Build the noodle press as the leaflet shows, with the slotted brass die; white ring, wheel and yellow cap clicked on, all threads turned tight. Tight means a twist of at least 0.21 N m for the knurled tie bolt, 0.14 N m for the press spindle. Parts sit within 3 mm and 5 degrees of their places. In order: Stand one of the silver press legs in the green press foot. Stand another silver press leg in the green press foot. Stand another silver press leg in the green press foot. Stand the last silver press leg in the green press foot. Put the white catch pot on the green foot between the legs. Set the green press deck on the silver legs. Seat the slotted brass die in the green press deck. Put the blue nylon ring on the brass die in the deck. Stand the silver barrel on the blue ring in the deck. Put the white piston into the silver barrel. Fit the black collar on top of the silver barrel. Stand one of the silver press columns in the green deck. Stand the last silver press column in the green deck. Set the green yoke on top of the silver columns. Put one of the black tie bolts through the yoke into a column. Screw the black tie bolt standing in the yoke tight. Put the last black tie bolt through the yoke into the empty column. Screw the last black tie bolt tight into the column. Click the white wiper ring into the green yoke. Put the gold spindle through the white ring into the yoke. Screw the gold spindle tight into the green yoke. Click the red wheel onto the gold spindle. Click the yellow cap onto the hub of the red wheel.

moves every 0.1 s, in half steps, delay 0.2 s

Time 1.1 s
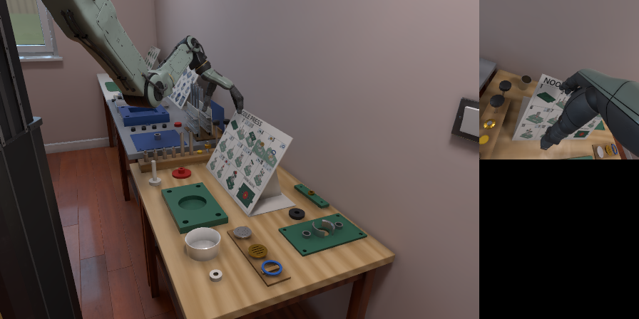C523 R484587582500600500600500505115t519487648i527625649m505626650r484626645e431552496

hold
Rm500498500
Ri497500500m500477498r500488501
Ri495500500m501448482r500451492
Ri493500499m502437455r502431465
Rm502456451r503443438
Rm502482466r504475447
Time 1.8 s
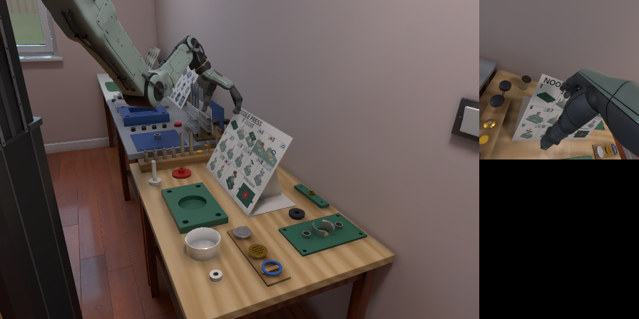C523 R484587582500600500600500505097t519487648i523624649m506583638r483589642e431552496

Rm501496487r501495472
Rm500498492
Ri500501500m500499494
R490504499500496500500t500503501i500497500m500500496
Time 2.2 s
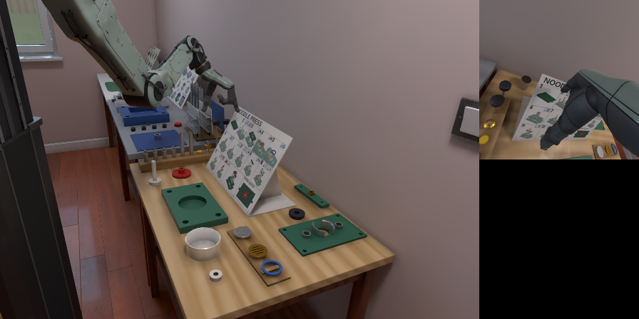C523 R484587582500600500600500505081t520487647i520621650m508553595r487549582e431552496

R474508499500490500500t500507501i500493500
R451516498500480500500t500510501i500491500
R431524499500472500500t500510500i500491500
R419528499500468500500t500510500i500490500
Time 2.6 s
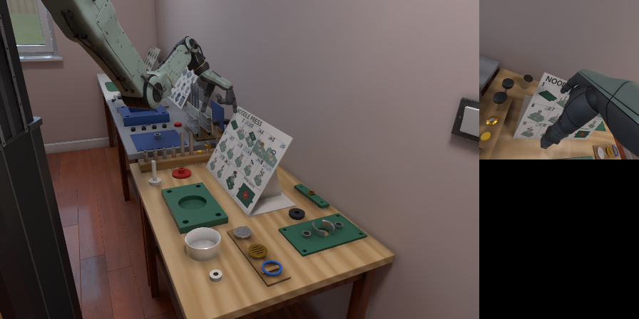C523 R480589582500600500599500510072t520493649i520615650m508552590r487548580e428555493

R413528498500464500500t500510500i500490500
R411530498500464500500t500511500i500490500
R413532500500464502500t500511500i500490500
R413530500500464502500t500511500i500489500
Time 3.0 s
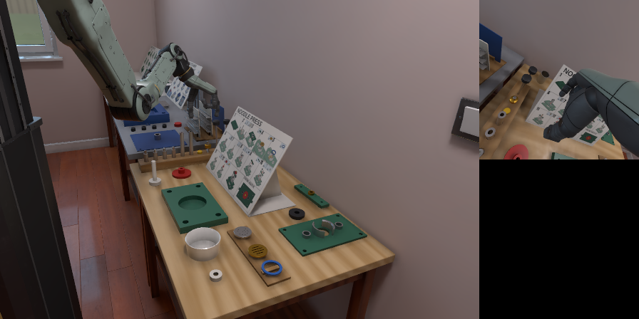C523 R462595582501600500594500535053t520506649i520602650m508553590r487548580e421562484

R413530500500464502500t500510500i500489500
R413530498500464502500t500510500i500489500
R411530498500464502500t500510500i500495500
R411530500500464502500t500510500i500495500
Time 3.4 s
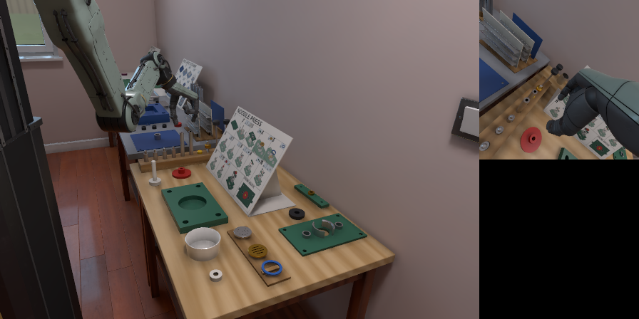C523 R443601582500600500580500560032t520519649i520588650m508553590r487548580e415567477

R413530500500464500500t500503499i500494499r500500499
R415532499500464502500t501516496i503478495m500500497r500500497
R417538499500464502500t500501500i500499500m500500501r500501500
R423546498502464502500t500501500i500501500m500500501r500500501
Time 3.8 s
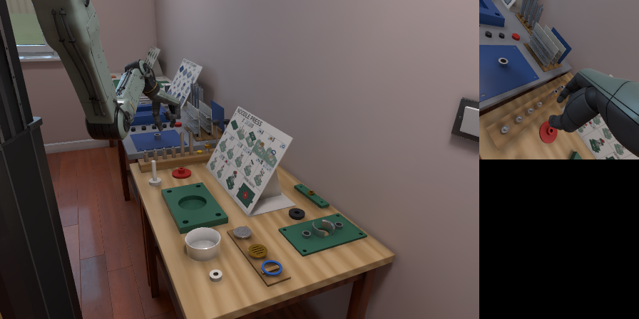C523 R423608582501600500561500580018t520529648i520580650m508552589r487548580e411570471

R431558499500464502500t499496502i498510502
R451562498500470502500
R476560499502480502500
R492546499500488502500
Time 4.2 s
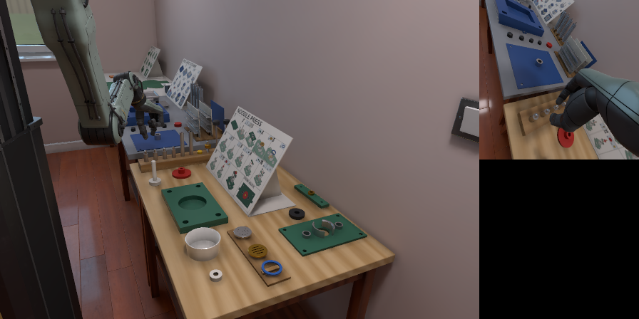C523 R407619582501600499537500593015t520532648i520579649m508553590r487548580e409571467

R500524500
R502508500
hold
hold
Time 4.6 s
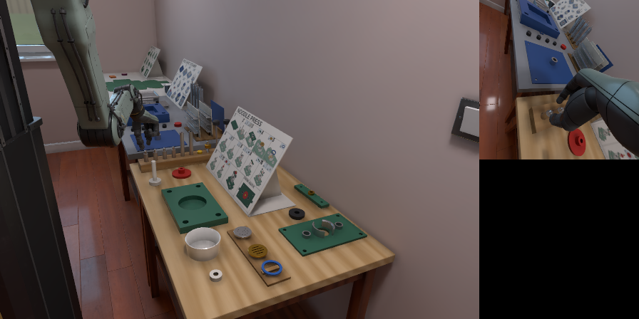C523 R405627582500600499530501596016t519532649i520580650m508553590r487548580e409571466

R500502500
R500512500502500500500
R500524498
R500534498
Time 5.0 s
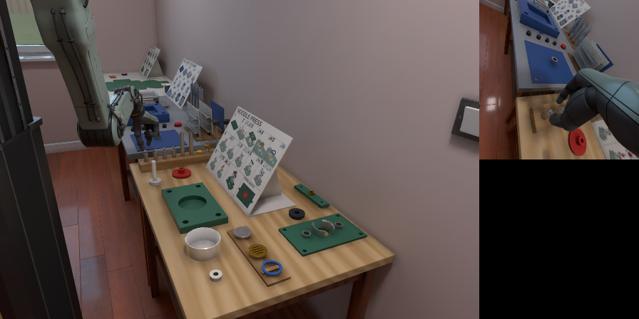C523 R405628582500600500530500595016t519532649i520580650m508553590r487548580e409572466

R500536498
R500532500
R500526500
R500514500
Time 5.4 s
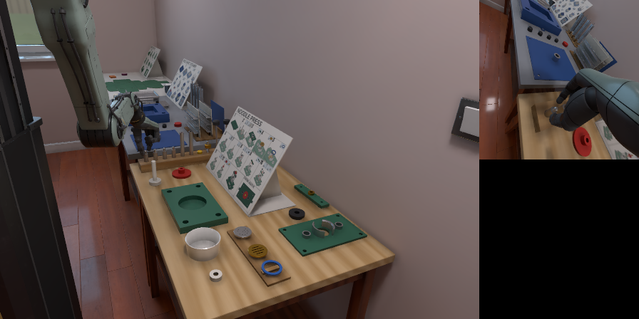C523 R405635582500600500530500595016t519532649i520580650m508553590r487548580e409572466

hold
hold
Rt500503500i500499500
Rt500507500i500496501
hold
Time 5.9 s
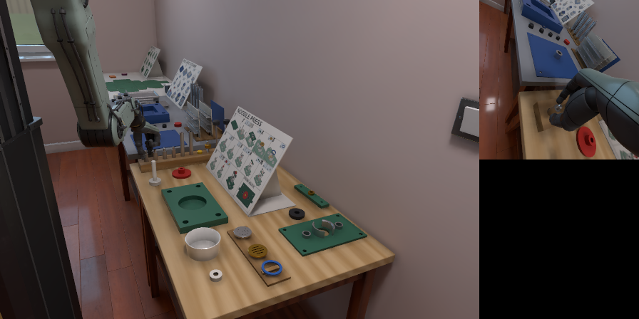C523 R405638582500600500530500595016t519532649i520580650m508553590r487548580e409572466

Rt500505500i501495500
Rt500505500i501493500
Rt500505500i501493500
Rt500501499i500498499
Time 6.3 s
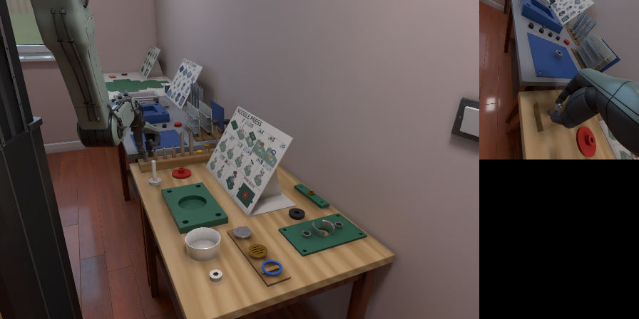C523 R405638582500600500530500595006t519539649i521575651m508552590r487548580e409572466

Rt501505498i501495498m500500499r500500499
Rt501510497i501491497m500500496r500500497
Rt501513496i502488496r500500496
R500496500m500500496r500500496
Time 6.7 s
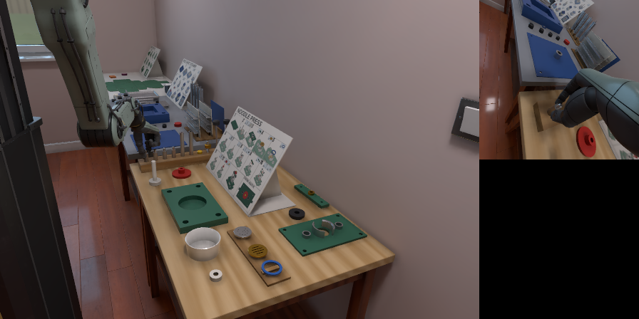C523 R405638582500600500530500595004t520540649i521573650m508553589r487548579e409572466

R500480500m500500496r500500496
R502460498m500500496r500500497
R505434495500498500500t501511497m500500496r500500497
R511416488500496500500m500500496r500501497
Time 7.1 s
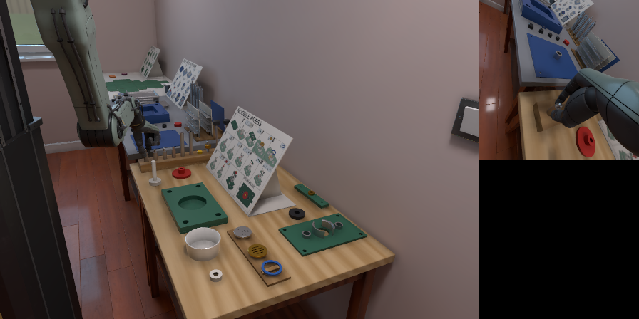C523 R405635582500600500530500595003t519541648i521572650m508553583r487548574e409572465

R526418470500494500500
R543432448498492500500m500500497r500501497
R558452434498492500500
R567472424498492500500m500501497r500501498
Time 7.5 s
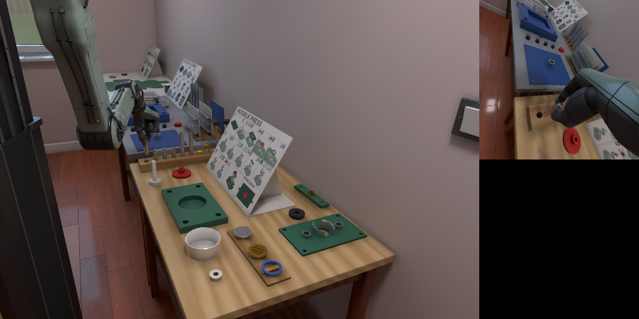C523 R409618577500600501526499596003t519541648i521572650m508553579r487549571e411574459

R570490420498492500500
R570500420498492500500r499502499
R570506420498494498500
R570508420498494498500
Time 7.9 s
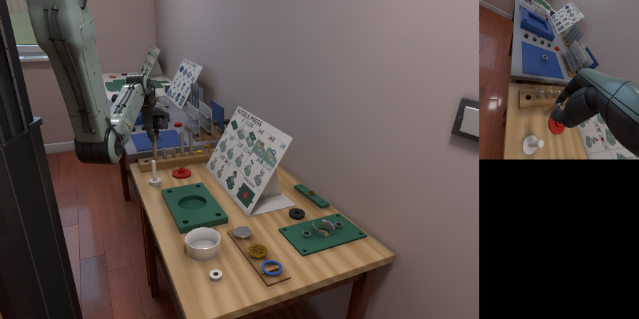C523 R423613560499600501520499598003t519541648i521572650m508554576r487550568e414577444

R570510420498492500500
R570510420498492500500
R568508420498492498500
R568508420498492498500
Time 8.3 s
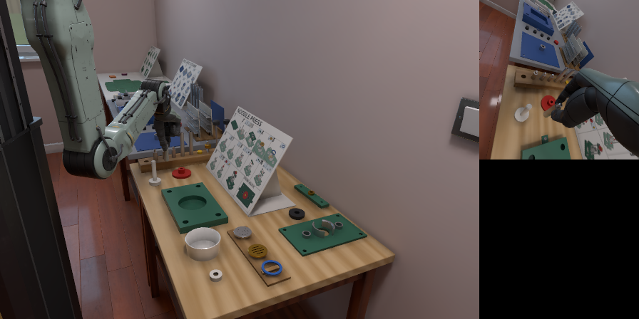C523 R438615542499600501515499599003t519541648i521572650m508554576r486552568e413579430

R568508420498494500500
R568508420498494500500
R570508422498492498500
R570510420498492498500
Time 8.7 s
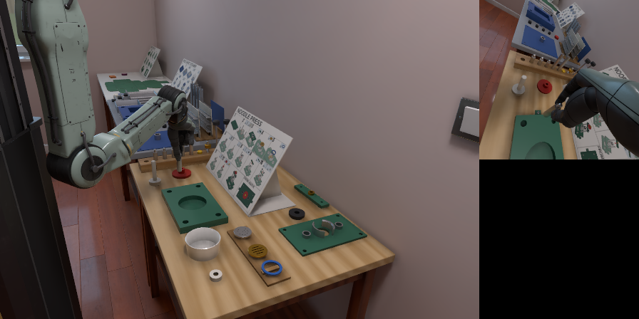C523 R453616525499600501509499600003t519541648i521572650m508554576r486552568e408578423

R570510420498494498500
R568510420498494498500
R568514422498492500500
R569520424498492500500
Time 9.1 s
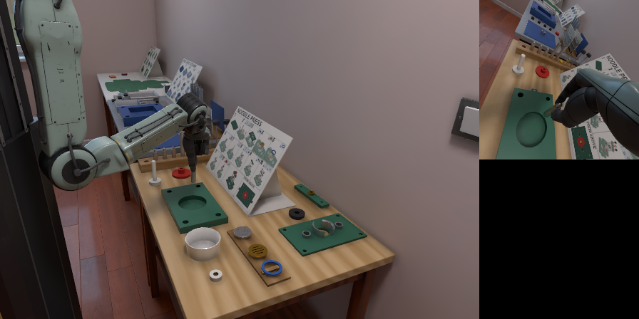C523 R468618507500600501503499600003t519541648i521572650m508554576r486552568e405578424

R565528427496492499500
R556538434496494499500
R539546456496496501500
R519548479
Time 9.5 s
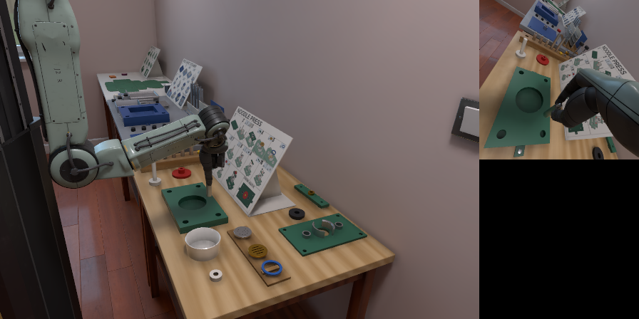C523 R482623490500600501497499600003t519541648i521572650m508554576r486552568e409578428

R507534493498498498500
R502514500
R500504500t502512497
R500502500
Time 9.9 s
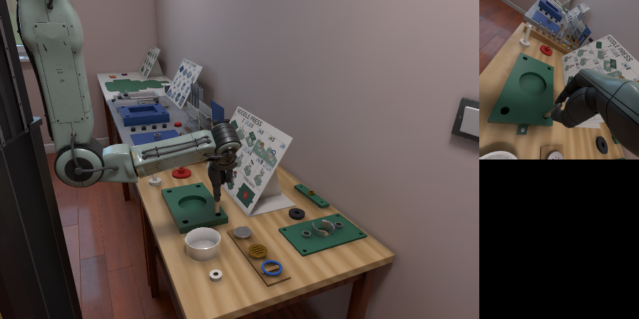C523 R486631486500600501495499600003t519541648i521572650m508554576r486552568e411579429

hold
hold
R502502500
R504506499502500502500
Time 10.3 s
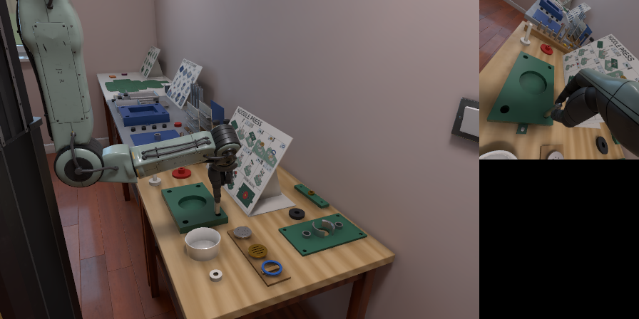C523 R486632486500600500495500600003t520541649i521572650m508554576r486552568e411579429

R506508501504500501500
R506508501
R504508499
R500510500
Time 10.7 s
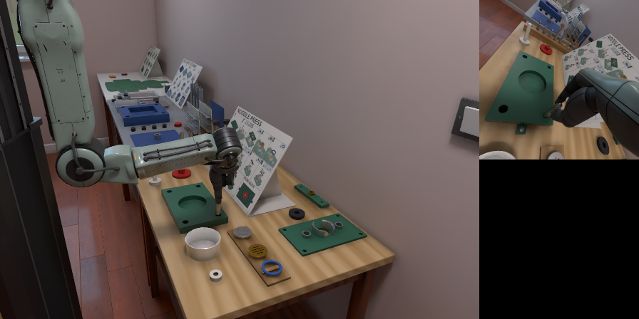C523 R487633486500600502495498600003t520541649i521572650m508554576r486552568e412579429

R500510500
R500512500
R500512500
R500510500
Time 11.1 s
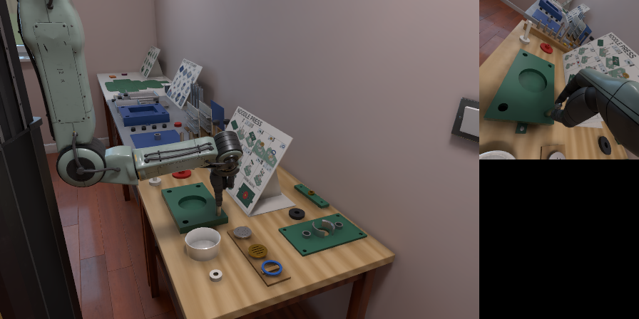C523 R487636486500600502495498600003t520541649i521572650m508554576r486552568e412579429

R500510500
R500510500
R500508500
hold
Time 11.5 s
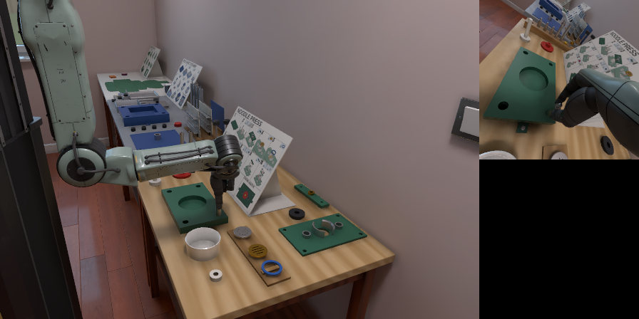C523 R487638486500600502495498600003t520541649i521572650m508554576r486552568e412579429

hold
R500500500
hold
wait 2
R500502500t502509498i501491498
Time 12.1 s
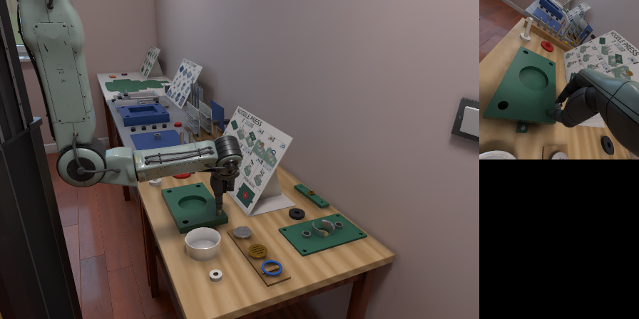C523 R487638486500600502495498600003t520541649i521572650m508554576r486552568e412579429

R500502500500498502500t501504499i501497499
Rt500499500i500500499
R500498500500502500500i500501500
R498482500t500499500
R495464505t500499500i500501500
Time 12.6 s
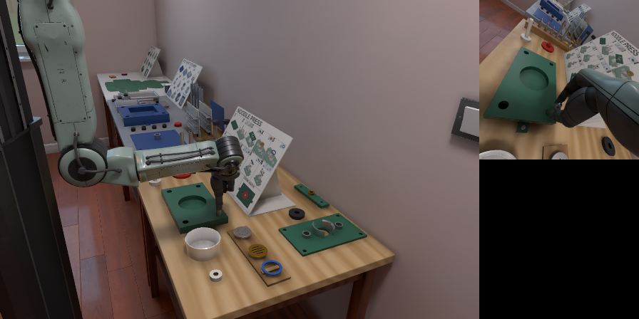C523 R487638486499600502495498600006t520539649i521574650m508554576r486552568e412579429

R481452525t500498500i500502500
R468448545t500493500i499506500m500499503r500499503
R452458565m500499505r500499506
R442472578m500499509r500499506
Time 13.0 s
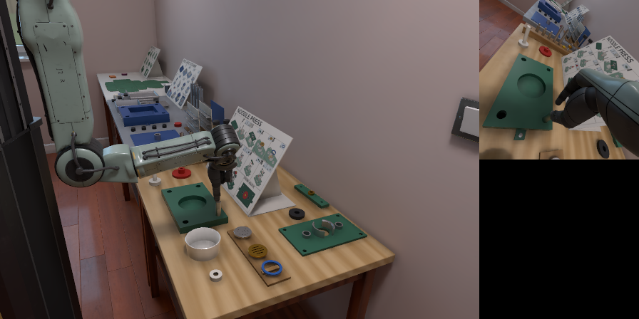C523 R483629491500600502495498600010t520536649i521577650m508554576r486551568e410578428

R438482583m500499508r500499506
R436488583m500501505r501499505
R436492583m500500503r501498505
R437494585502500500500m500500503
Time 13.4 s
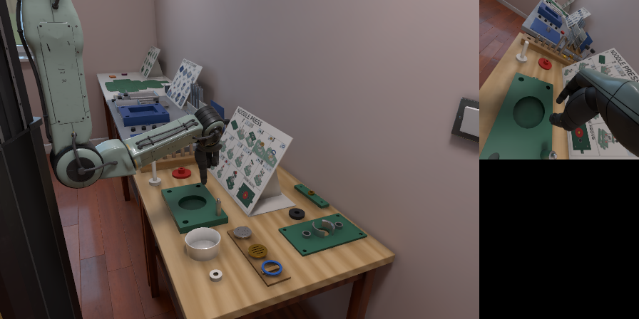C523 R470624509499600501495499600015t520532649i521580650m508552586r486550576e409578427

R437496587m500500503
R437496585
R439494585
R439494585
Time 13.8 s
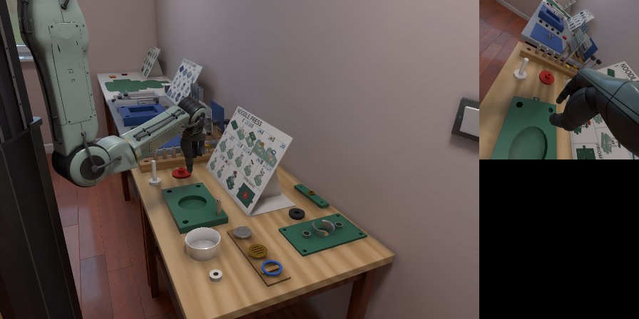C523 R456623528500600500496500600015t520532649i521580650m508552589r487548580e412579429

R437496585500500502500
R437496585
R437496587
R437496587502500500500
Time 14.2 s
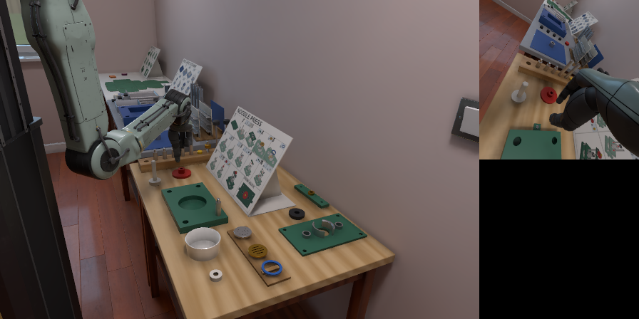C523 R442622547500600500496500600015t520532649i521580650m508553589r487548580e416578438

R437494585
R437494585
R437498585
R439502585
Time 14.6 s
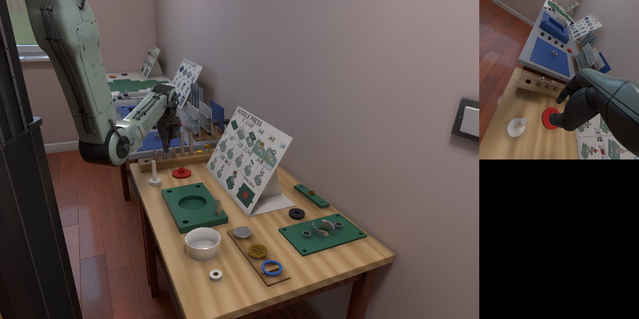C523 R428621566500600500496500600015t520532649i521580650m508553589r487548580e417576453

R444508580
R451514569
R466522545
R483530522
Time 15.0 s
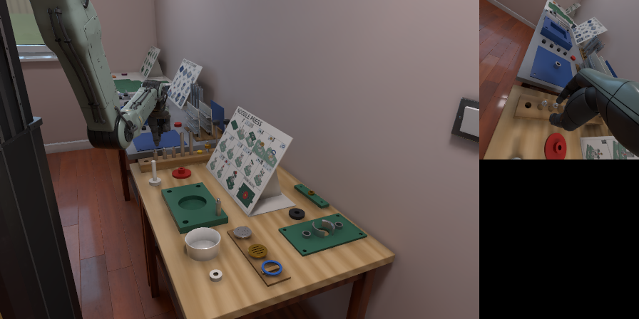C523 R416622583500600500496500600015t520532649i521580650m508553589r487548580e416571468

R497526508
R500514502500500500500
R502506500
hold
